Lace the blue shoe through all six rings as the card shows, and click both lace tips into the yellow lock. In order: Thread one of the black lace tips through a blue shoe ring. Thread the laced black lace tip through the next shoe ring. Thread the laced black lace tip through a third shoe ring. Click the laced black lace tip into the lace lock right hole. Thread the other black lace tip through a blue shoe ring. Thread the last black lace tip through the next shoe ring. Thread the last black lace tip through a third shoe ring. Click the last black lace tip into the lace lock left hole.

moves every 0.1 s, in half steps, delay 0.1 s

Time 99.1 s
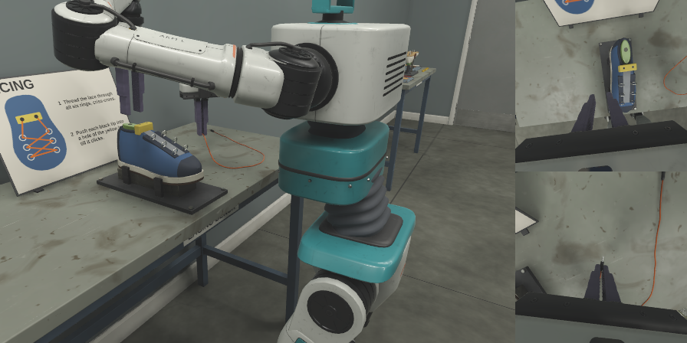C522 R454593571499600501590501544006e529535576 L427554479494600504551500586028e436507404

R535456388499488498500 L512510514498500494500
R533458392499488498500e494476500 L513510515498500494500
R531460399499488498500e490462498 L516510518498500494500
R531462402499490498500e483456493 L519510518495500494500
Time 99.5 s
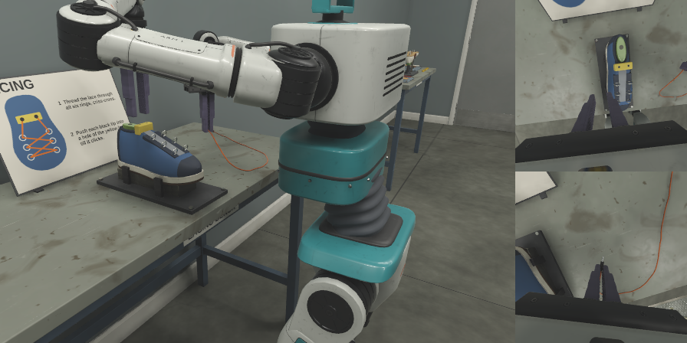C522 R462584547498600502585500552006e531533577 L430556482498600501551500586028e436508408

R532460396499488498500e477452488 L522514523494500490500
R534458389499488498500e472454480 L528518529492500488500
R533456382499486498500e463452469 L530522535492502488500e505504549
R530462382499484498500e458448460 L533524535492502488500e505508549
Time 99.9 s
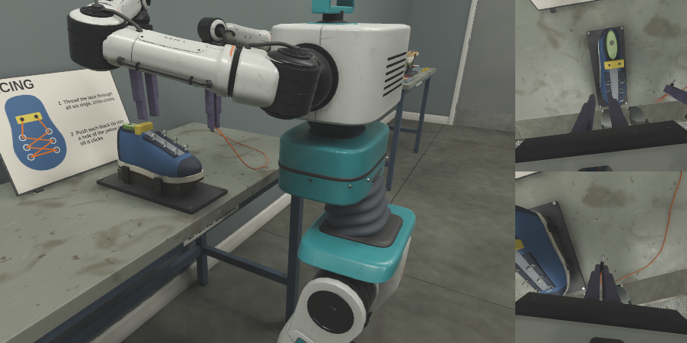C522 R470575525498600502581500559006e526522575 L435559488506600496551500586028e436509416

R514478382499478498500e447462448 L530524535494500487500e506508547
R496500385496472498500e439490439 L529530530494500487500
R475522398495468497500e440508433 L522532526494500490500
R464534412495466497500 L518530521496500493500
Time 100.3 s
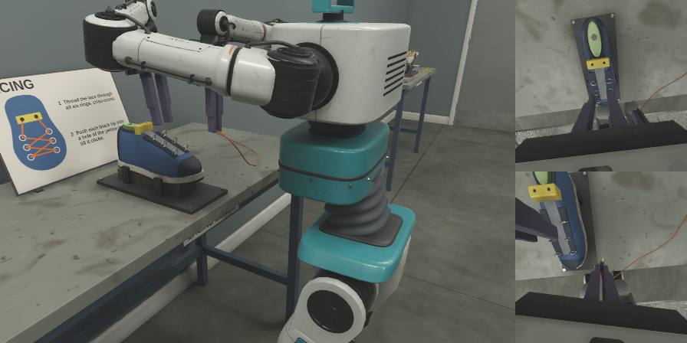C522 R472572500499600501568499573006e515515563 L441565495516598490552500585028e438511426

R464536434496470498500 L513526515498500494500
R466530455496478498500 L508518509
R473520481496488498500 L504508505
R482510500 L503502503500500500500
